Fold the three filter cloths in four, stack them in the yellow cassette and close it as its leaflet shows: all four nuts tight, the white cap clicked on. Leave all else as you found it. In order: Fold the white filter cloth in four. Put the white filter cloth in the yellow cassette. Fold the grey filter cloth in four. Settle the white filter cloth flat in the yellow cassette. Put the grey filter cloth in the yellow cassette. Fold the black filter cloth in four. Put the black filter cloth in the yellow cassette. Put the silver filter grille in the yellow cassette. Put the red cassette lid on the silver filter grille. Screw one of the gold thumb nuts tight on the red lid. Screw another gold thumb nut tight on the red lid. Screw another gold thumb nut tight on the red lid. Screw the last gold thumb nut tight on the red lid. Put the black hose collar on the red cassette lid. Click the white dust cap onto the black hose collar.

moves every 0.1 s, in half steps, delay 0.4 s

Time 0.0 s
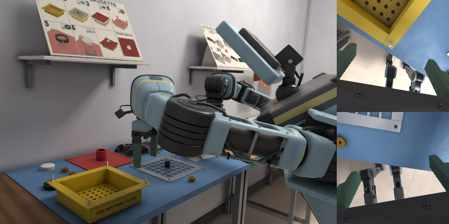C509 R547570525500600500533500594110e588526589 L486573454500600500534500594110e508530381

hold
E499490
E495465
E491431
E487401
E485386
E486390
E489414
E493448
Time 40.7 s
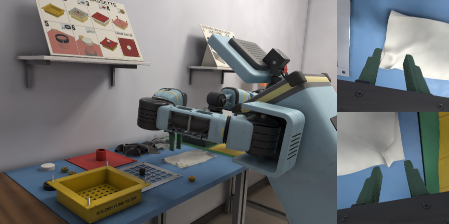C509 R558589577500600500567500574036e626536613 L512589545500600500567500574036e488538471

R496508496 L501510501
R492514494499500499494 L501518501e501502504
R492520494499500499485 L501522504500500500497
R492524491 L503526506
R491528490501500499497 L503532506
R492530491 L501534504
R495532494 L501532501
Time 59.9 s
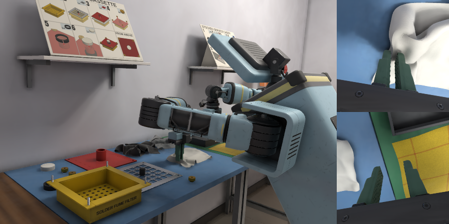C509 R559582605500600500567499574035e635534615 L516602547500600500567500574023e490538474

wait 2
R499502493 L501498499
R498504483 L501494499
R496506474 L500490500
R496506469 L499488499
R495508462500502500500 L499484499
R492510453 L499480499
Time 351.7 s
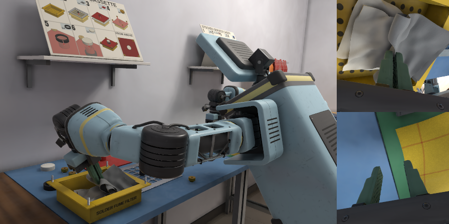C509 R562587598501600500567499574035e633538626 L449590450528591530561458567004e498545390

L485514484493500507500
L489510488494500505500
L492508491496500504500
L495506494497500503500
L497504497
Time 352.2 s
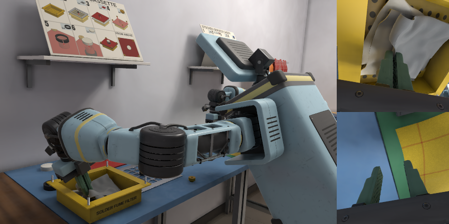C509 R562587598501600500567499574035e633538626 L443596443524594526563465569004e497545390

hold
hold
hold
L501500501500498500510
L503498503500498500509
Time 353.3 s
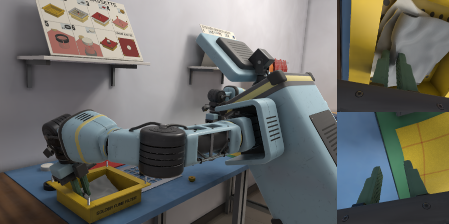C509 R562587598501600500567499574035e633538626 L442597442521595523564469570013e498545390

hold
L499496499
L497492497
L497486497
L497484497
L496480496497500503500
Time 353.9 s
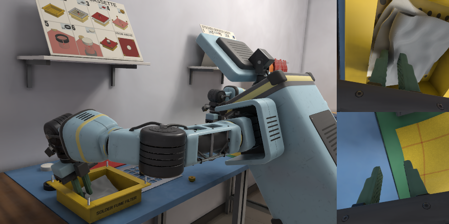C509 R562587598501600500567499574035e633538626 L443597442521595523564469570017e498545390

L496480496496500504500
L497480497494500505500
L497482497493500507503
L497484497491500508500
L496484496491500508500
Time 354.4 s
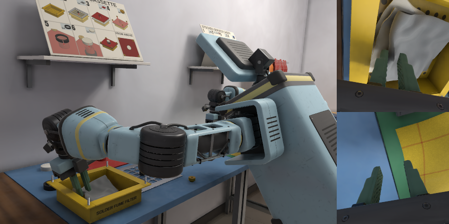C509 R562587598501600500567499574035e633538626 L442593441520596521564471571017e498544390

L499484499493500507500
L500484500494498508503
L501484501491500508500
L503484503491500508503
L504486504493500507500
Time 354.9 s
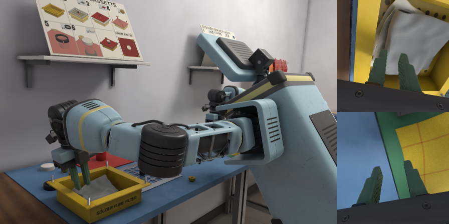C509 R562587598501600500567499574035e633538626 L441588440514598515566480572020e498544390

L504484504493500507500
L504484504493500507500
L505484506493500507504
L505486506493500507500
L504488504494500505500
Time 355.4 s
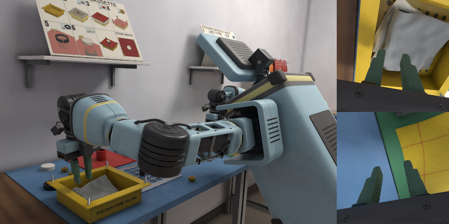C509 R562587598501600500567499574035e633538626 L442584441506599508567490574026e498544390

L503492503496500504500
L501494501496500501500
hold
hold
L500500500
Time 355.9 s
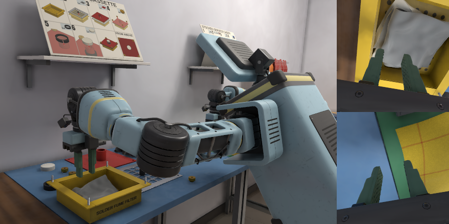C509 R562587598501600500567499574035e633538626 L443580442500600501567499574030e498543390

hold
L501500501
L505500512
L511500525
L519500539500498500500
L524500551500498500503
L531500567500498500500
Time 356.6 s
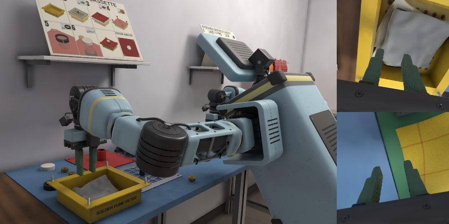C509 R562587598501600500567499574035e633538626 L443579443500600500567500574030e497544391

L537502577500496500500
L540502583
L540500583500498500500
L538500584501496499500e465508545
L537502583e466504549
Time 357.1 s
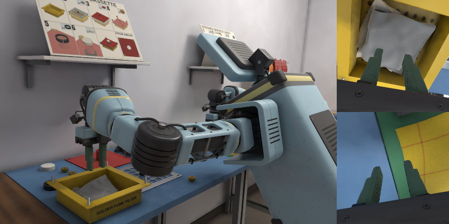C509 R562587598501600500567499574035e633538626 L450579456500600500566500575033e492545396

L533504584501496501500
L528506585500494500500
L527510586500494500500
L524510586500494500500
L524510586500494500500
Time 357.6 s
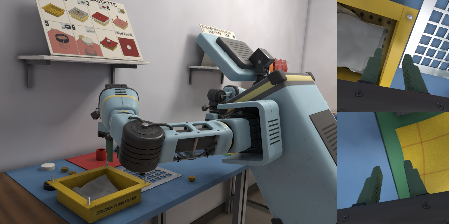C509 R562587598501600500567499574035e633538626 L460579478500600500563500577033e483547409

L524508586501494499500e476504581
L525508588501494499500e481492574
L525508588501494501500e485484576
L524508586501494501500e489490577
L524510586500494500500
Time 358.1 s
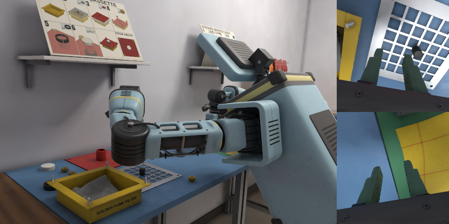C509 R562587598501600500567499574035e633538626 L467582502500600500559501581033e475550430

L525512588500494500500
L525510588
L527508586501494499500
L525510585501494499500
L524514583501494501500
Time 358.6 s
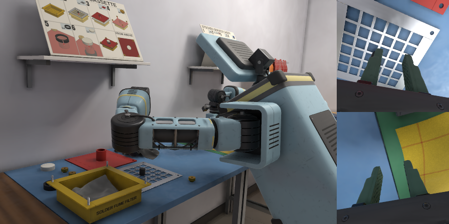C509 R562587598501600500567499574035e633538626 L474584525500600499554501584033e472549452

L523520585501494501500e520498582
L523530582500492500500e523502573
L522538575501492501500
L517542557501494501500
L512540540
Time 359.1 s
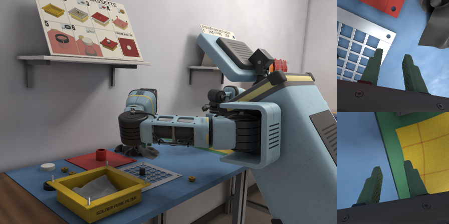C509 R562587598501600500567499574035e633538626 L481587548500600500549500587033e476550475

L505536520500498500500
L501530507
L499518499
hold
hold
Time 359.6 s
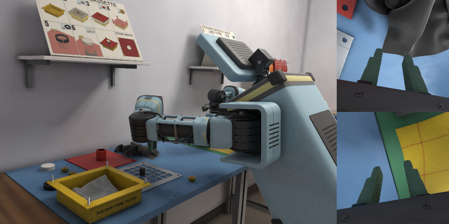C509 R562587598501600500567499574035e633538626 L486597564500600500545501589033e481554487

hold
L500502500
L499504501
L500508503
L501508501
L501510501501500499500
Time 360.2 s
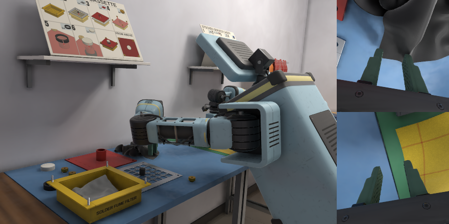C509 R562587598501600500567499574035e633538626 L486601564500600500544500590033e481555487

L499510501
L499508501
L500506500
hold
hold
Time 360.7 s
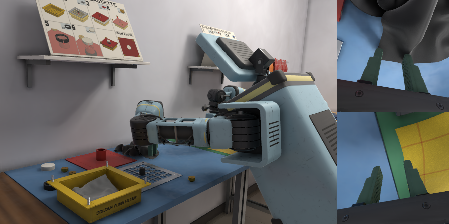C509 R562587598501600500567499574035e633538626 L486603564500600500544500590033e481556487

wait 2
L500504500
L500506500
L500508500
L500508500
L500508500
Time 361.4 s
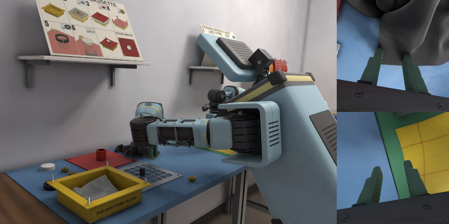C509 R562587598501600500567499574035e633538626 L486604564500600500544500590033e481557487

hold
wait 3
L500508500500500500497
hold
hold
hold
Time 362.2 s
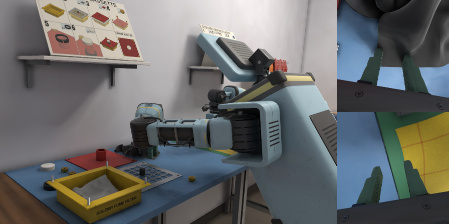C509 R562587598501600500567499574035e633538626 L486605564500600500544500590033e481557487

L500506500500500500497
hold
L500508500
hold
hold
hold
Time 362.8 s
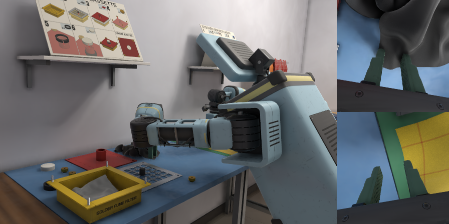C509 R562587598501600500567499574035e633538626 L486605564500600501544500590027e481557487

L500506500
hold
L500508500
hold
hold
L500506500
hold
L500508500
hold
hold
hold
L500506500
hold
L500508500
hold
hold
L500506500
hold
L500508500
hold
hold
hold
L500506500
hold
L500508500
hold
hold
L500506500
hold
L500508500
hold
hold
hold
L500506500
hold
L500508500
hold
hold
L500506500
hold
L500508500
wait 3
L500506500499500499496
hold
L500508500
hold
hold
L500506500
hold
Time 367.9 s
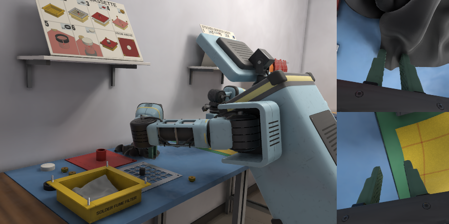C509 R562587598500600500567499574035e633538626 L486605564500600500544500590023e481558487

L500508500
hold
hold
hold
L500506500
hold
L500508500
hold
hold
hold
L500506500
hold
L500508500
hold
hold
hold
L500506500
hold
L500508500
hold
hold
hold
L500506500
hold
L500508500
hold
hold
hold
L500506500
hold
L500508500
hold
hold
hold
L500506500
hold
L500508500
hold
hold
hold
L500506500
hold
L500508500
L500508500500500500496
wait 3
L500506500500500500496
hold
L499508499
hold
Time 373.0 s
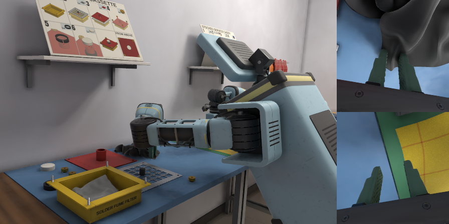C509 R562587598500600500567499574035e633538626 L486605565500600500544500590019e481558487

L500508500500500500496
hold
hold
hold
L500506500500500500497
hold
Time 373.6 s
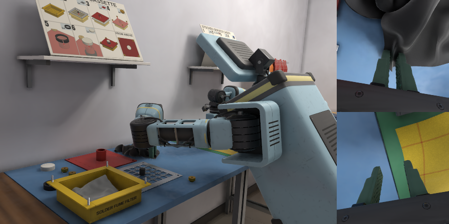C509 R562587598500600500567499574035e633538626 L486605565500600501544499590012e481558487

L500508500
hold
L500508500499500499497
hold
L500508500500500500504
hold
L499506499500500500495
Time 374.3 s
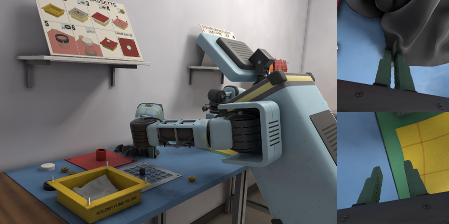C509 R562587598500600500567499574035e633538626 L486605565500600501544499590003e481558487

hold
L500508500
hold
hold
hold
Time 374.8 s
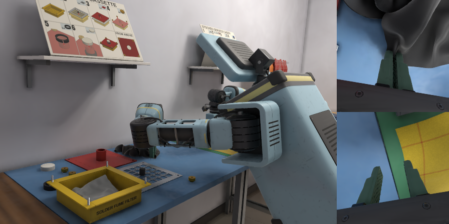C509 R562587598500600500567499574035e633538626 L486605565500600501544499590002e481558487

R497500500500502500500 L501506499
R496500501500504500500 L502504496
R491500502500508500500 L505500493
R490500504500510500500 L506498492497500500500
R489502502500514500500 L508494490
R489502502500516500500 L509492492
R486500502500516500500 L509494489500498500500
R486500502500516500500 L511496488
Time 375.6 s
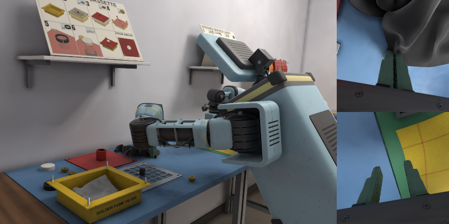C509 R561587598501600500571499570035e632538626 L487605563500600500544500590002e481558486

R487502504500516500500 L511500488500498500500
R487502504501516501500 L511500488500498500500
R486502502501516501500 L511500488500496500500
R487502501500516500500 L512500486
R489502502500516500500 L509500486
